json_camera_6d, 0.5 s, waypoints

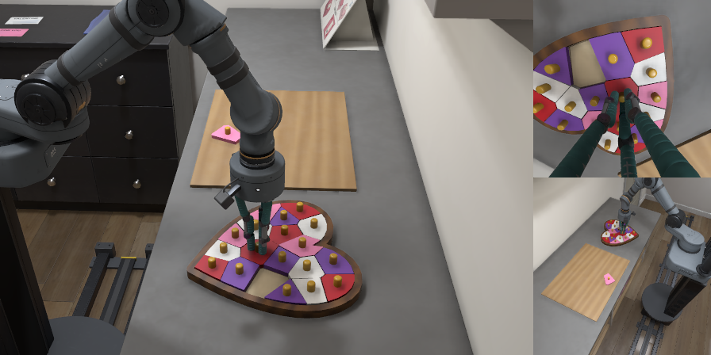R -16 132 1203, 1 83 56, -100 1 -1, 14. Base. Camera 1622, 0 -83 -56
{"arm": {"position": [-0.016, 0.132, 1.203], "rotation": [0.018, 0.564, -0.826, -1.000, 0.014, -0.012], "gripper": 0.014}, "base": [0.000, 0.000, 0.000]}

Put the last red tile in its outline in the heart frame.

{"arm": {"position": [-0.016, 0.133, 1.203], "rotation": [0.017, 0.565, -0.825, -1.000, 0.013, -0.012], "gripper": 0.027}, "base": [0.000, 0.000, 0.000]}
